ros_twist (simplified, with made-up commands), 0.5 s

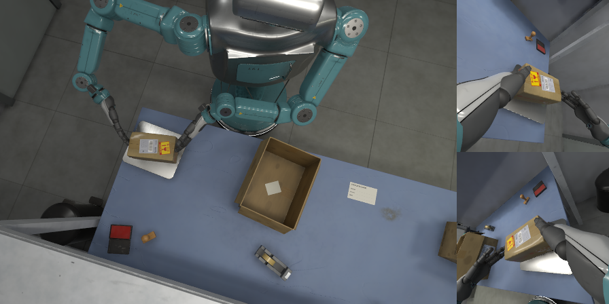R 304 -488 152, 20 96 -22, 78 -29 -56, 30, tips 55 104 74, 27 144 97, 4 154 101. L 331 -354 151, -32 -93 -19, -80 16 57, 29, tips 55 -104 74, 27 -143 97, 4 -153 103. Camera 665 -159 1128, -21 1 -98, 7 100 -1

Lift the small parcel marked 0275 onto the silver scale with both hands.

right_twist: {linear: {x: -0.003, y: -0.003, z: -0.032}, angular: {x: 0.00, y: 0.00, z: 0.00}}
right_gripper: {position: 0.015}
right_thumb: {thumb_x: 0.000, thumb_y: 0.000, thumb_z: 0.000}
right_index: {index_x: 0.000, index_y: -0.002, index_z: 0.002}
right_middle: {middle_x: 0.001, middle_y: 0.000, middle_z: 0.002}
left_twist: {linear: {x: -0.002, y: -0.003, z: -0.031}, angular: {x: 0.00, y: 0.00, z: -0.01}}
left_gripper: {position: 0.014}
left_thumb: {thumb_x: 0.000, thumb_y: 0.000, thumb_z: 0.000}
left_index: {index_x: -0.001, index_y: 0.002, index_z: 0.004}
left_middle: {middle_x: 0.000, middle_y: -0.002, middle_z: 0.000}
